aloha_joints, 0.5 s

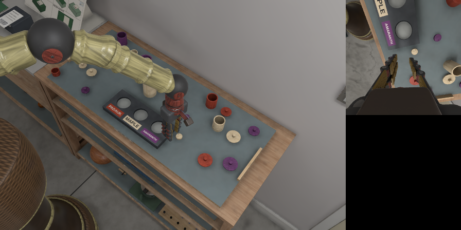R joints 60 43 24 68 0 46 -117, 382 -605 123, -1 1 -100, 84 -54 -1, 36. Torso joints 420. Base. Camera -273 -761 1232, 55 13 -83, 28 -96 3
[1.043, 0.743, 0.418, 1.187, -0.005, 0.800, -2.040, 0.27, 0.420, 0.000, 0.000, 0.000]

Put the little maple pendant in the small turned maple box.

[1.003, 0.909, 0.372, 1.031, 0.000, 0.824, -2.198, 0.27, 0.420, 0.000, 0.000, 0.000]
